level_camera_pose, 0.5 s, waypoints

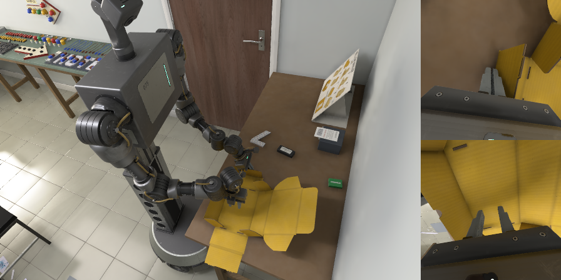R -27 1089 603, 1 100 0, 94 -1 -34, 31. L 73 1138 812, 41 90 -15, -33 -1 -94, 3. Base. Camera 1944, -9 73 68, 99 13 0
R493772401501600500594499466031 L518785453541590485467499406003 B500500500

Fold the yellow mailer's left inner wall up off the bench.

R494773400501600500594499466031 L518789453542590485466500406007
